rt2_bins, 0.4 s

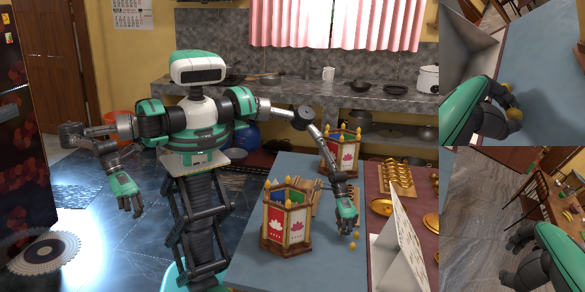R 397 -400 331, 0 0 -100, 96 26 0, 34, tips 15 22 124, 24 71 125, 6 71 125, -10 40 66, -21 39 60. L 503 431 38, 0 0 -100, -97 26 0, 16, tips 14 -32 125, 22 -62 126, 4 -63 127, -10 -40 66, -21 -39 59. Base. Camera 1491 -624 1031, -82 41 -40, 45 89 -2

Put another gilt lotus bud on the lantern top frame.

0 128 128 128 128 128 128 163 128 128 128 128 128 128 128 128 128 128 128 128 128 128 128 128 128 151 128 128 128 252 128 128 128 128 128 128 128 128 128 128 128 128 128 128 128 128 128 128
